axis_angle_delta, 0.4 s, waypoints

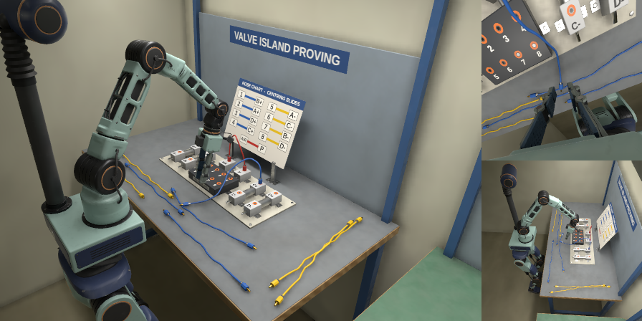R 434 92 131, -25 5 -97, -18 -98 0, 30. Base. Camera -257 -981 899, 56 67 -48, 77 -63 2

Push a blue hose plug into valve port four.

position: -3.3 1.7 -4.1; rotation: 0.22 0.83 -0.52 15.0
